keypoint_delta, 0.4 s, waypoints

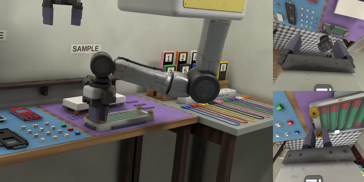R -91 363 1173, 0 100 1, 74 -1 67, 23. L -225 72 1204, 0 100 0, 68 0 73, 94. Base. Camera 405, 2 22 98, 100 -9 0

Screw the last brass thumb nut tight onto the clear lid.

R503500509502500501496501495 L500501498501499500501499500
